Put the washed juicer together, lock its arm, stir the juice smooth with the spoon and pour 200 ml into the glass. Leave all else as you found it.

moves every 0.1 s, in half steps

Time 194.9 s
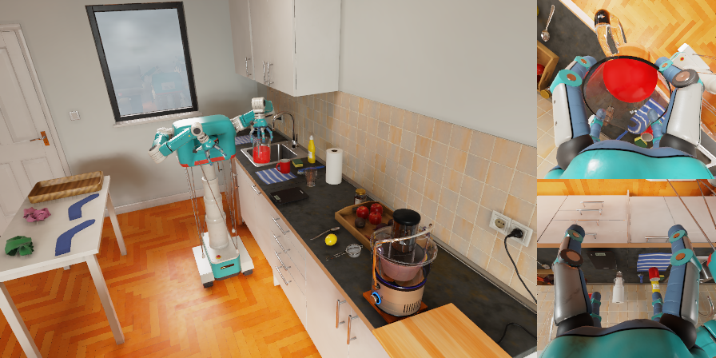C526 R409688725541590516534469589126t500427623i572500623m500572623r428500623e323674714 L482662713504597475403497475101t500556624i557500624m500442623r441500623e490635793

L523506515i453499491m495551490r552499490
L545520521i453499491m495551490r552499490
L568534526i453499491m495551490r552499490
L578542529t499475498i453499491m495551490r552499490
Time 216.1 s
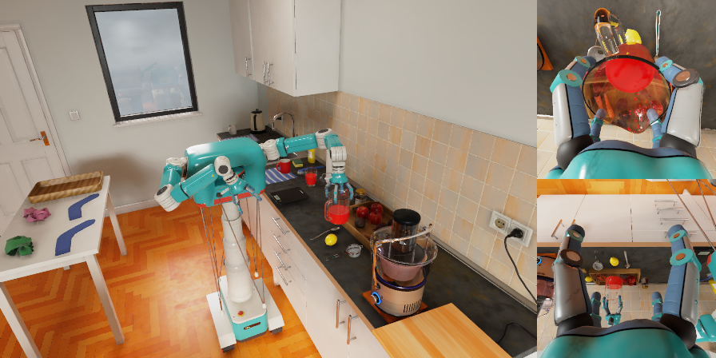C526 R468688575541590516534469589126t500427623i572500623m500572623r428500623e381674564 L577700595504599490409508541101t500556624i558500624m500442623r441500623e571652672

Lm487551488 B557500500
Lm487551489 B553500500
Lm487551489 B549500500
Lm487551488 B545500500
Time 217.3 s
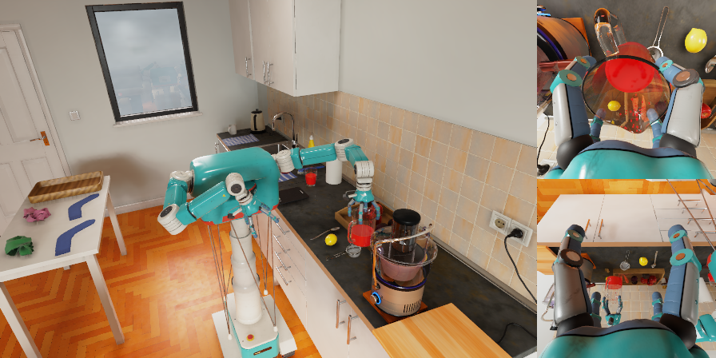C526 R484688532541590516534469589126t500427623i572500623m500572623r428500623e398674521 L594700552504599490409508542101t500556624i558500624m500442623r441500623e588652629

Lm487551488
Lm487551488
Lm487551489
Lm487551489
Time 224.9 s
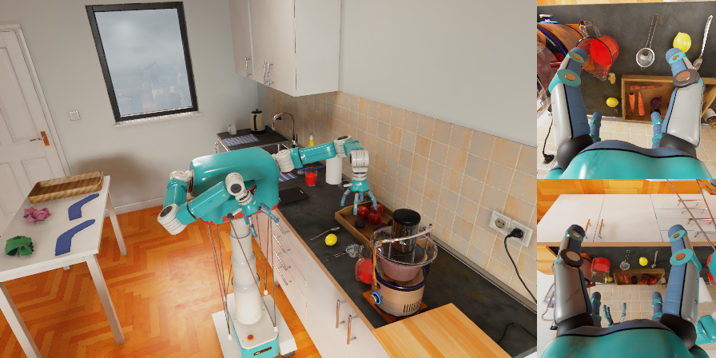C526 R484688532541590516534469589126t500427623i572500623m500572623r428500623e398674521 L589689555504599490409508542126t500570623i570500623m500430624r430500624e588649631

hold
hold
hold
L500498500
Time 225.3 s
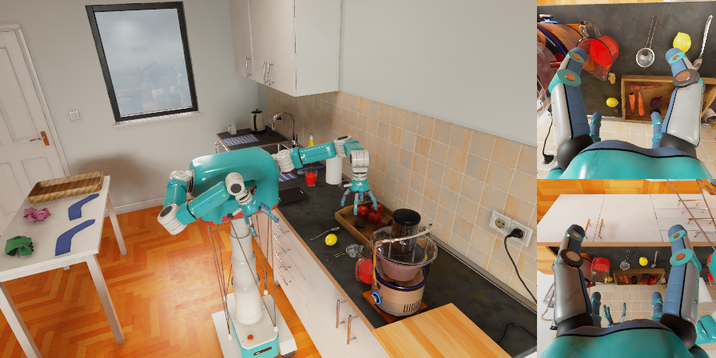C526 R484688532541590516534469589126t500427623i572500623m500572623r428500623e398674521 L589689555504599490409508542126t500570623i570500623m500430624r430500624e587649631

hold
hold
hold
hold
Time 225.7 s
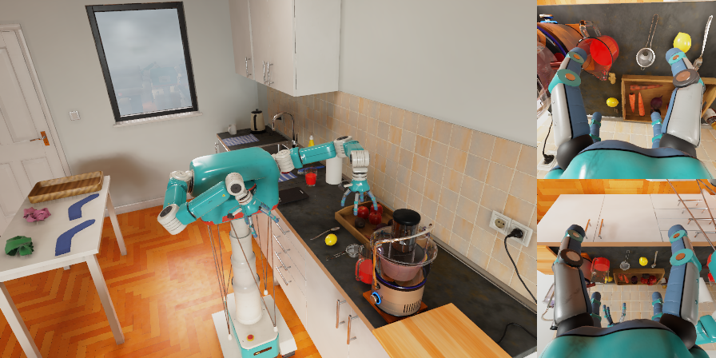C526 R484688532541590516534469589126t500427623i572500623m500572623r428500623e398674521 L589689555504599490409508542126t500570623i570500623m500430624r430500624e587649631

hold
hold
hold
hold
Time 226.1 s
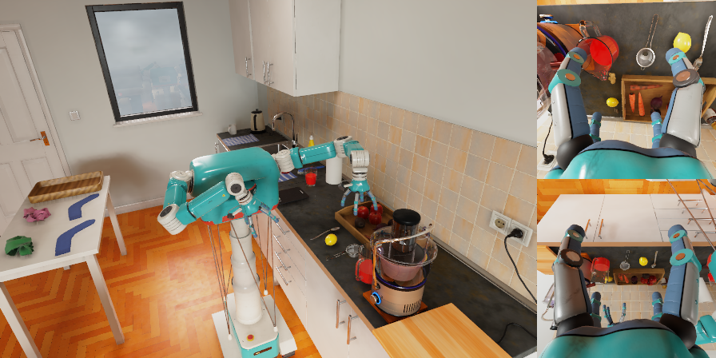C526 R484688532541590516534469589126t500427623i572500623m500572623r428500623e398674521 L589689555504599490409508542126t500570623i570500623m500430624r430500624e587649631

hold
hold
hold
hold
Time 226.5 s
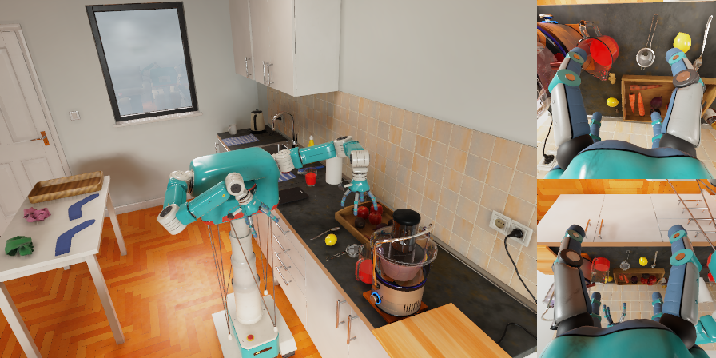C526 R484688532541590516534469589126t500427623i572500623m500572623r428500623e398674521 L589689555504599490409508542126t500570623i570500623m500430624r430500624e587649631

hold
hold
hold
hold
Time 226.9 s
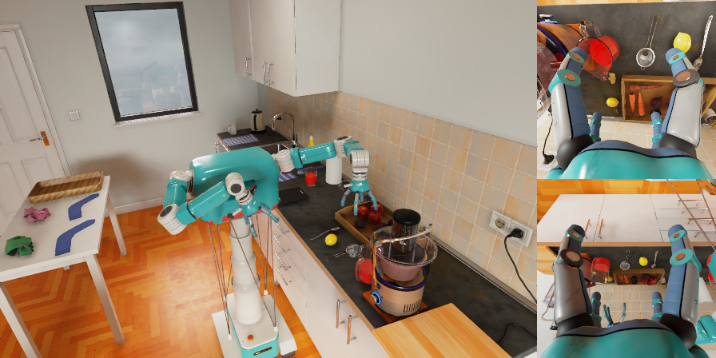C526 R484688532541590516534469589126t500427623i572500623m500572623r428500623e398674521 L589689555504599490409508542126t500570623i570500623m500430624r430500624e587649631

done
